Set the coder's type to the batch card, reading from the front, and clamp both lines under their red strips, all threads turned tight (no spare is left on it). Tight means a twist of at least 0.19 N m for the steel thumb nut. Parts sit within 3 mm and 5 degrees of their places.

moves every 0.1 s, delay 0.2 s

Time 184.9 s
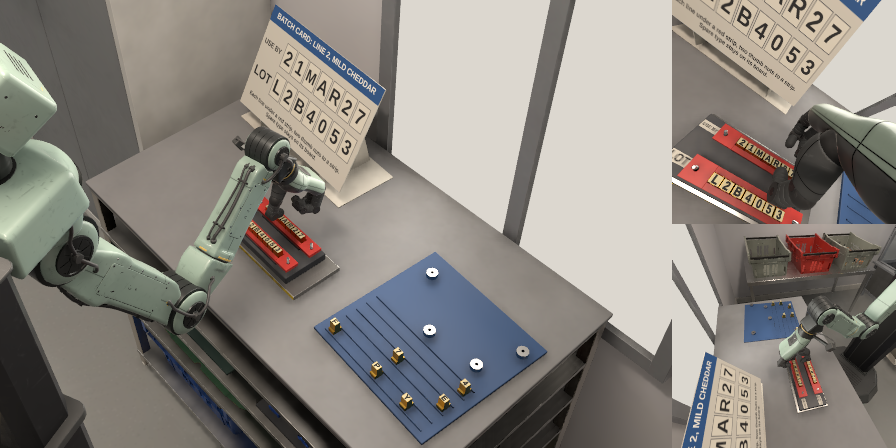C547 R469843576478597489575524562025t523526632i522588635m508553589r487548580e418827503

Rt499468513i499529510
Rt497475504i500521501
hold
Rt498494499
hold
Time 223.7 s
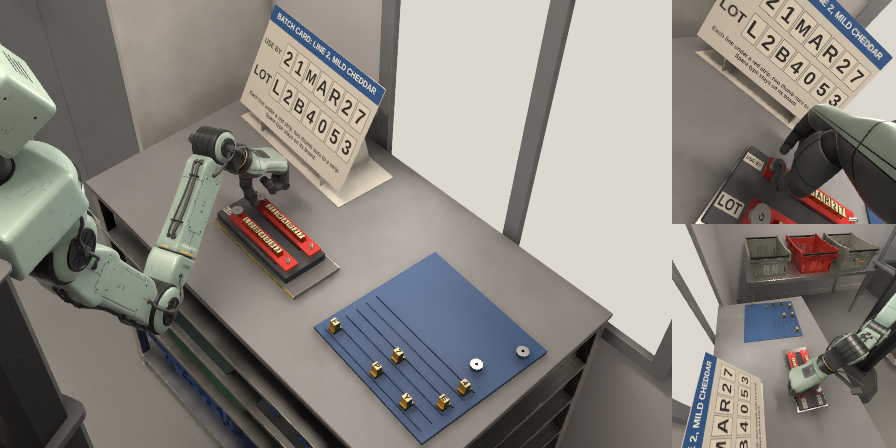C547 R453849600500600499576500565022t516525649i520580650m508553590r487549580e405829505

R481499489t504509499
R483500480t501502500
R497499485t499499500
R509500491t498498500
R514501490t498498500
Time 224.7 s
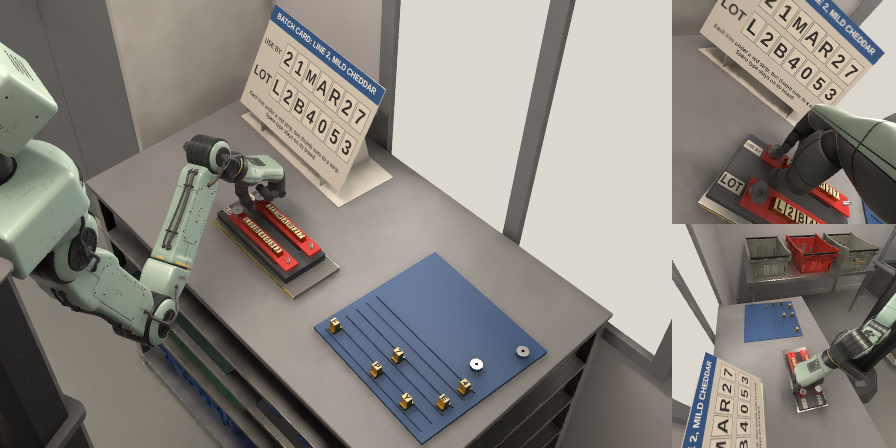C547 R453849592500600500576500565015t520532649i520580650m508553590r487549580e404832499

R502500514i500501500
R493499511
R489499513
R490500515t505504500
R493500516t507507499
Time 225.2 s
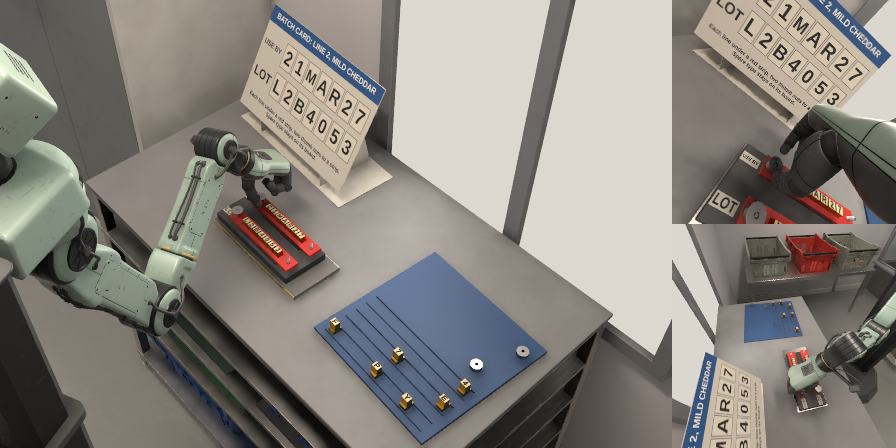C547 R453849599500600499576500565021t515526649i520580650m508553590r487549580e405830504

R489500507t506509499
R481499490t504509499
R483500481t500502500
R496500485t498499500
R509500490t498497500
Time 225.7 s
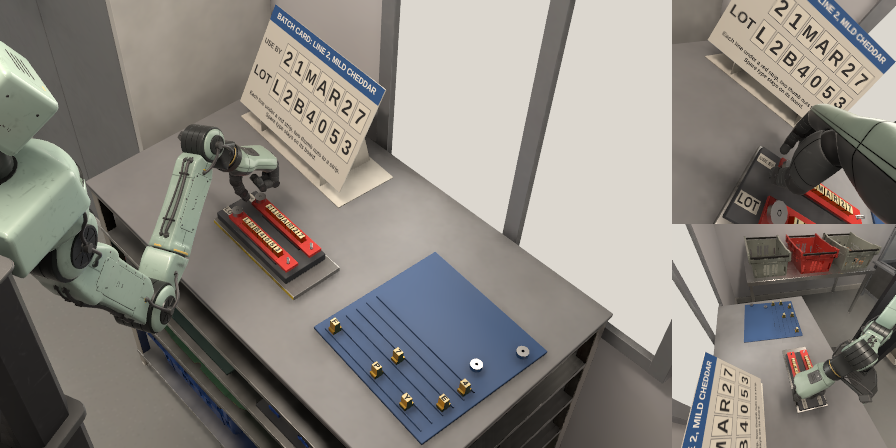C547 R446849598500600500576500565013t522535648i520580650m508553590r487549580e402831502

R515501489t498498500
R515501486
R511500485i499495499
R506500490i499494499
Ri500496500
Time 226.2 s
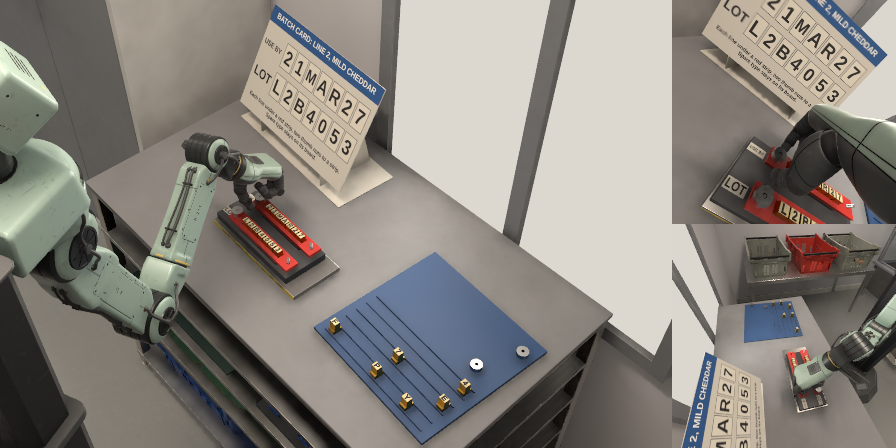C547 R452849592500600500576500565016t519532648i520582650m508553590r487549580e403832499

Ri500499500
R500500500i500501500
hold
R504499504
R512500511
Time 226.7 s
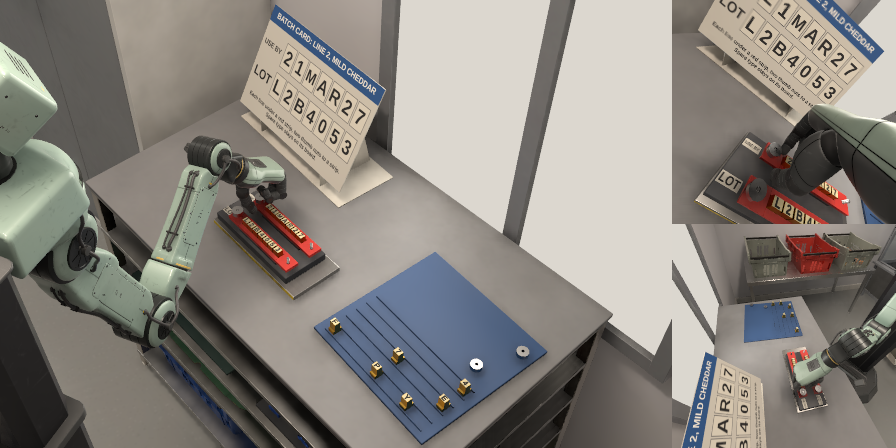C547 R452849591500600500576500565015t519532648i520580650m508553590r487549580e403832498

R512501515
R502500513
R493499511
R490499513
R490500516t506503500
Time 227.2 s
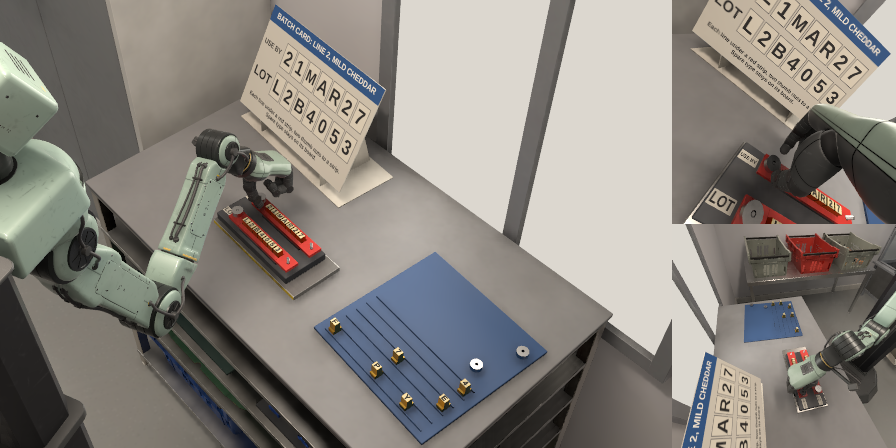C547 R454849598500600499576500565019t514528649i520580650m508553590r487549580e405830503

R492500516t508507500
R489500507t507510499
R481500489t504509499
R482500480t499501500
R496499485t498498500
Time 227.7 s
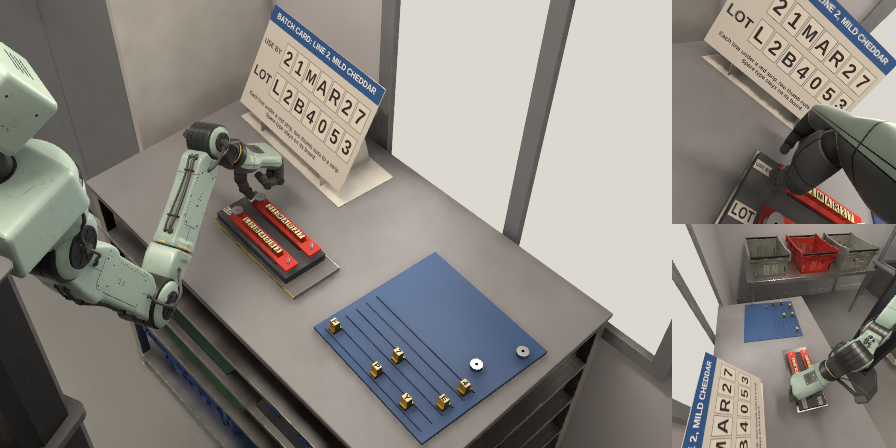C547 R447850599500600500576500565012t522535648i520580650m508553590r487549580e403830504

R510500491
R515501490t498498500
R514501486t499499500
R511500485i499495499
R511500493i499494499
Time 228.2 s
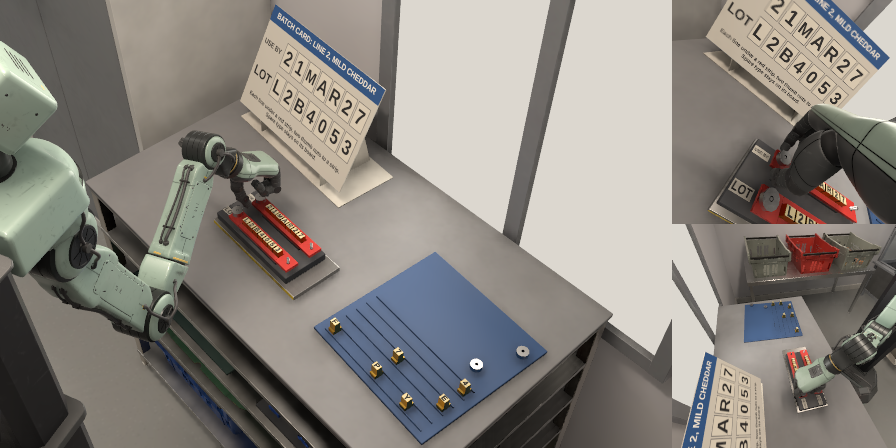C547 R451850593500600500576500565017t520532648i520584650m508553590r487549580e403832499

R515501507i500495500
R512501515i500499500
R502500513i500501500
R493499511
R490499513t502502500
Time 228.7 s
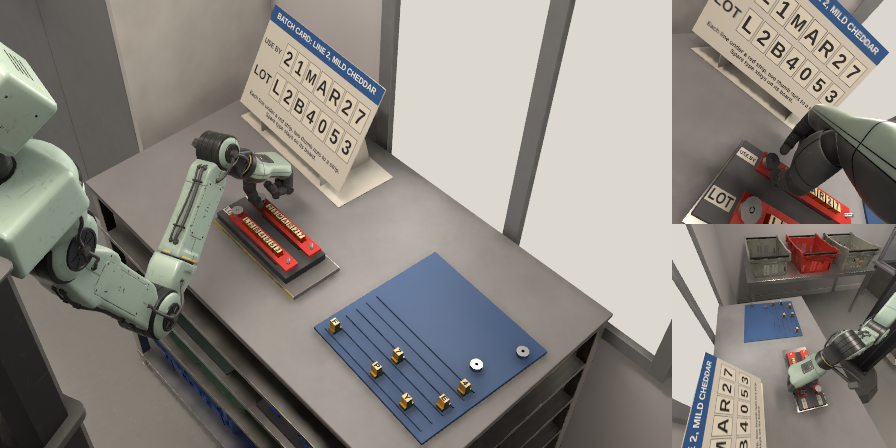C547 R455850597500600499576500565017t517530649i520580650m508553590r487549580e405830502

R490500516
R493500517t506507500
R489500507t506510499
R481499489t504509499
R483500480t501502499
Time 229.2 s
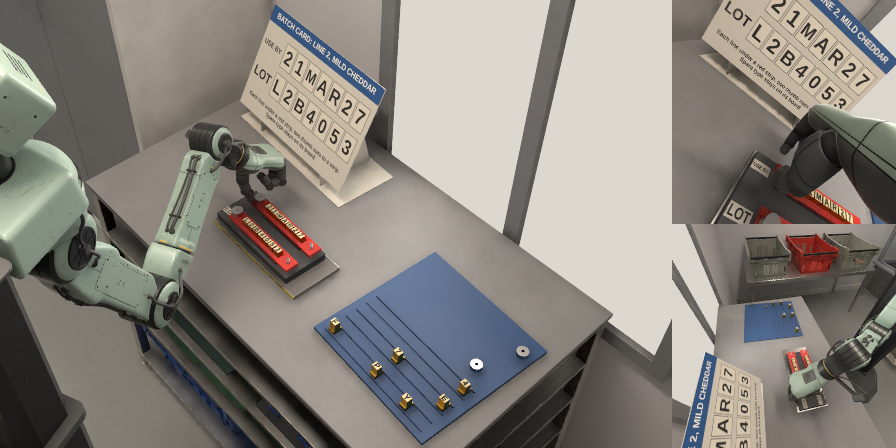C547 R449850602500600500576500565014t521533649i520580650m508553590r487549580e404829506

R496500485t499498500
R509500490t498497500
R515501490
R515501486
R511500485i499495499
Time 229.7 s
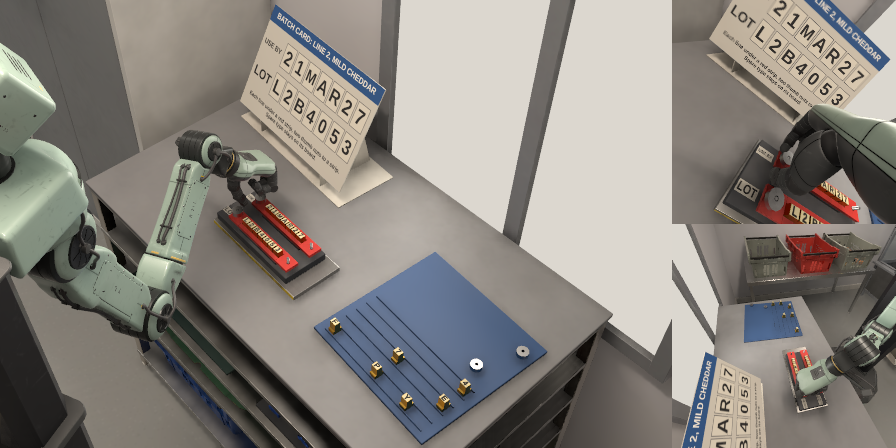C547 R450850595500600500576500565017t520532648i521584651m508553590r487549580e402832500

R510500494i499494499
R514500508
R512501515i500499500
R502500513i500501500
R493499510
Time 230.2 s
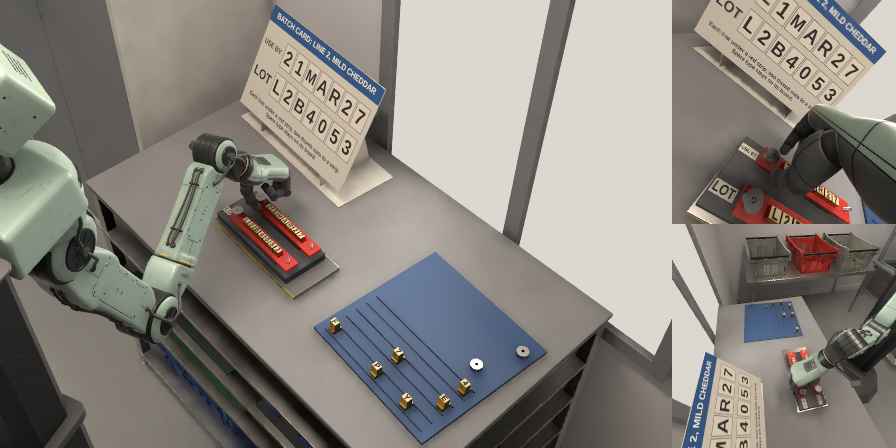C547 R456850596500600499576501565016t519531648i520579650m508553590r487549580e405831502

R490499513t502502500
R490500516t504504500
R493500517t506507500
R490500507t506509499
R481499489t503509499
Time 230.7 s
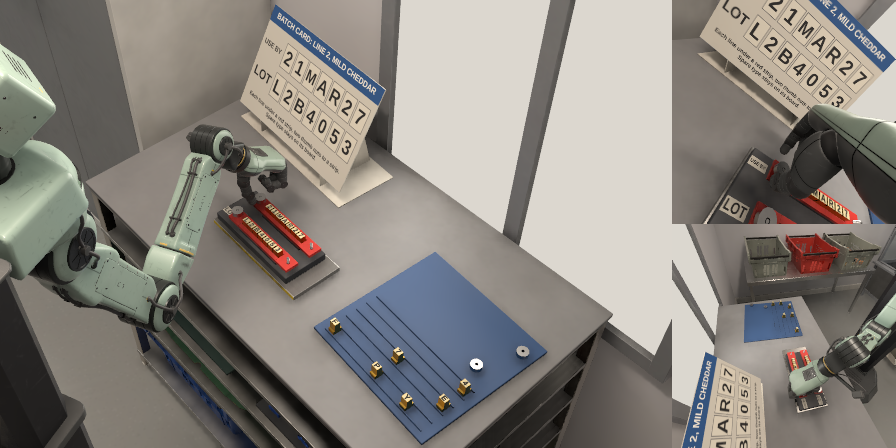C547 R451850603500600500576500565017t520530649i520580650m508553590r487549580e405829506

R482500480t500502500
R496500485t498498500
R509500490
R515501490
R515501486
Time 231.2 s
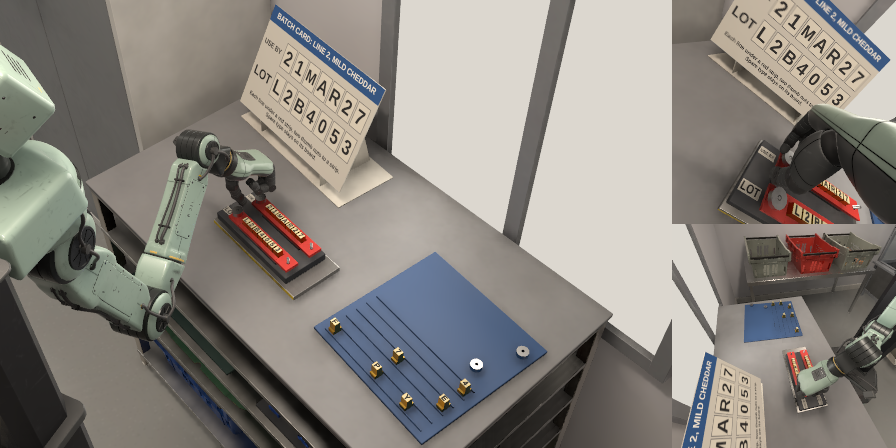C547 R448849596500600500576499565016t520533648i521583650m508553590r487549580e402831501

R511500485i499495500
R511500493
R515501507i500495499
R512501515i500499499
R502500513i500501500
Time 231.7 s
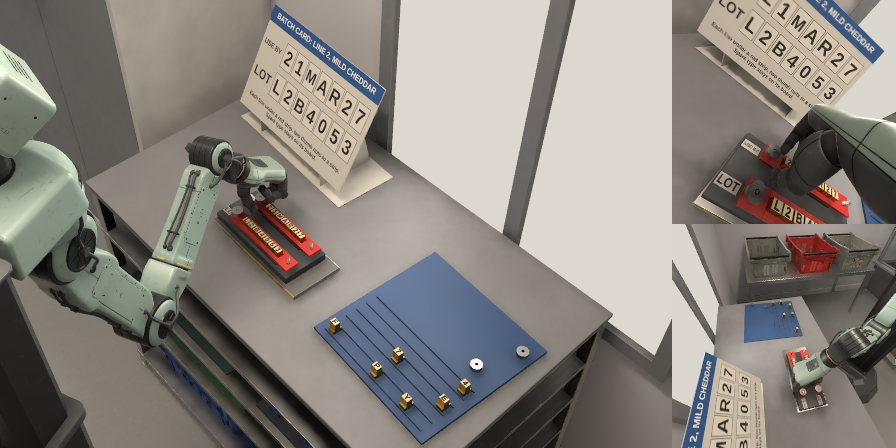C547 R455850593500600500576500565015t520532648i520579650m508553590r487549580e405831500

R493499511
R489499513
R490500516
R493500517t507507500
R493500509t506509500
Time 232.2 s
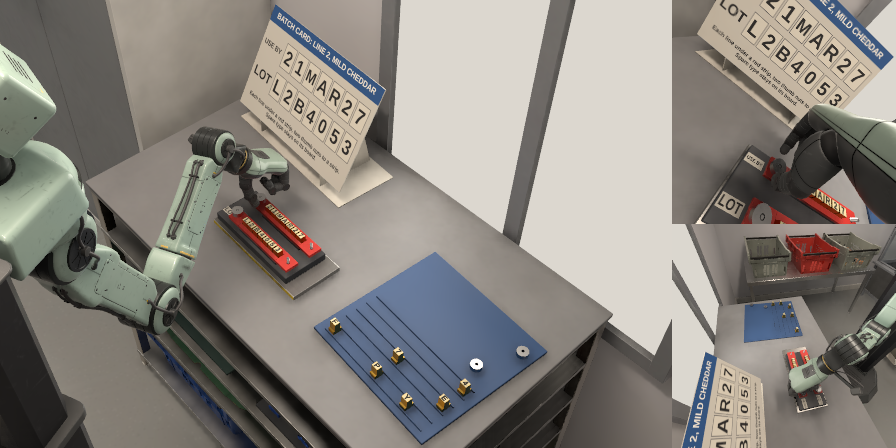C547 R452850600500600499576500565022t516526649i520580650m508553590r487549580e405829505

R492499495t504509499
R492500489t500502500
R495499493t498498500
hold
R500501501
